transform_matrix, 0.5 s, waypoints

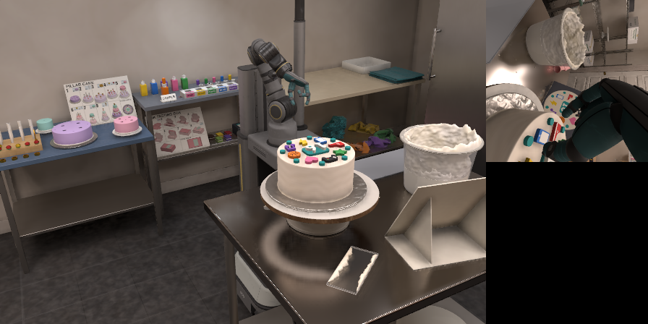R 389 -113 373, 49 -23 -84, 43 90 0, 24, tips 13 14 105, 13 64 106, 5 36 62. Base. Camera 1787 -978 895, -83 37 -42, 43 90 -4
matrix: -0.758 0.429 0.491 0.389 0.360 0.903 -0.234 -0.113 -0.544 -0.001 -0.839 0.373; gripper: 0.024; thumb: 0.013 0.014 0.105; index: 0.013 0.064 0.106; middle: 0.005 0.036 0.062
base: 0.000 0.000 0.000

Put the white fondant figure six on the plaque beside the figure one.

done
